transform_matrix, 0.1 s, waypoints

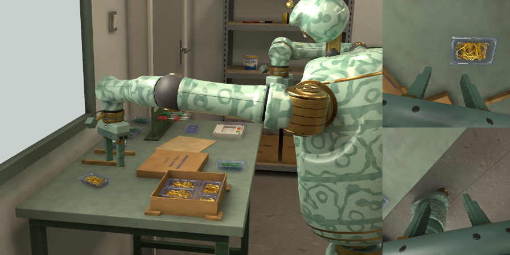R 401 -350 963, 0 0 -100, -17 -99 0, 60. L 673 235 882, -1 -1 -100, 95 -32 0, 54. Base. Camera -281 1332 1367, 51 -82 -26, -85 -53 0
right matrix: 0.985 -0.170 0.001 0.401 -0.170 -0.985 -0.004 -0.350 0.001 0.004 -1.000 0.963; gripper: 0.060
left matrix: 0.322 0.947 -0.005 0.673 0.947 -0.322 -0.009 0.235 -0.010 -0.002 -1.000 0.882; gripper: 0.054
base: 0.000 0.000 0.000

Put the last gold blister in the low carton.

right matrix: 0.986 -0.165 -0.001 0.400 -0.165 -0.986 -0.004 -0.350 0.000 0.004 -1.000 0.962
left matrix: 0.326 0.946 -0.003 0.674 0.945 -0.326 -0.008 0.235 -0.008 0.000 -1.000 0.882
base: 0.018 -0.022 0.033
